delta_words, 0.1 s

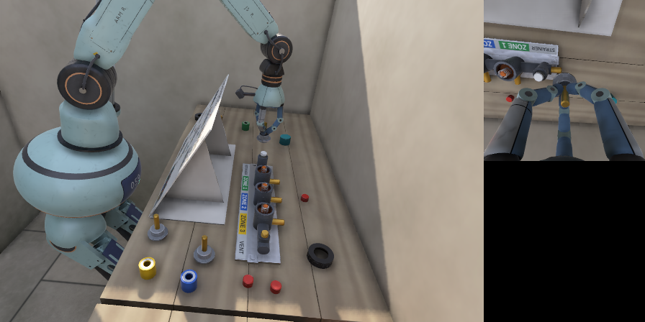R 106 392 824, 0 100 1, 46 -1 89, 7, tips 0 -11 145, 11 6 146, -10 5 145. Base. Camera 521, 4 53 85, 100 -8 0

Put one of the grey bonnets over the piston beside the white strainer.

R left 1 up 6 near 48 tipaway 0 close 7t500510495i488492493m511494494
